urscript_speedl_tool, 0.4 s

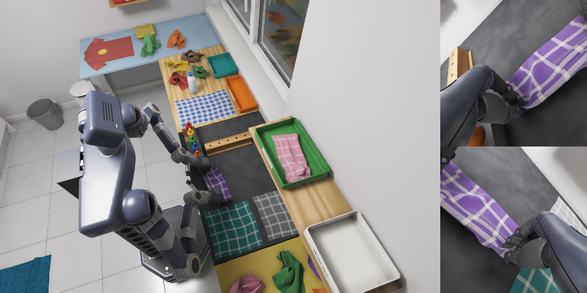R -99 1304 548, 4 100 2, 83 -4 55, 0, tips 15 39 126, 25 52 126, 2 51 126, -10 42 57, -22 41 51. L -166 1304 720, 0 100 0, -97 0 -24, 0, tips 14 -39 126, 23 -49 125, 7 -51 126, -10 -41 57, -22 -41 52. Base. Camera 1338, -5 82 57, 100 6 0

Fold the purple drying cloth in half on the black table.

speedl(in_tool([-0.003, 0.022, -0.095, 0.05, 0.01, 0.08]), a=5) # right
rq_move(255) # right
set_thumb([0.000, 0.000, 0.000]) # right
set_index([0.000, 0.000, 0.000]) # right
set_middle([0.000, 0.000, 0.000]) # right
set_ring([0.000, 0.000, 0.000]) # right
set_little([0.000, 0.000, 0.000]) # right
speedl(in_tool([-0.005, -0.026, -0.097, 0.00, 0.00, 0.08]), a=5) # left
rq_move(255) # left
set_thumb([0.000, 0.000, 0.000]) # left
set_index([0.000, 0.000, 0.000]) # left
set_middle([0.000, 0.000, 0.000]) # left
set_ring([0.000, 0.000, 0.000]) # left
set_little([0.000, 0.000, 0.000]) # left
set_base([0.000, 0.000, 0.000])
